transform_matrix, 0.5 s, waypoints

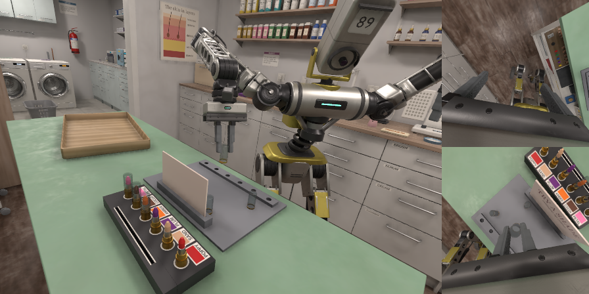R 324 -391 171, 31 6 -95, 22 -98 1, 22. L 337 222 305, 0 0 -100, 0 -100 0, 110. Base. Camera 884 -457 398, -92 9 -37, 6 99 9
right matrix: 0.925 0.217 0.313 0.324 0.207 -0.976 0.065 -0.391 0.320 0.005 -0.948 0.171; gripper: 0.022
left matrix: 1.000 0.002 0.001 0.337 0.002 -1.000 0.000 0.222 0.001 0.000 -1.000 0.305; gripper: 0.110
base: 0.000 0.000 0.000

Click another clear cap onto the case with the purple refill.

right matrix: 0.972 0.001 0.236 0.447 0.001 -1.000 -0.001 -0.504 0.236 0.001 -0.972 0.187; gripper: 0.000
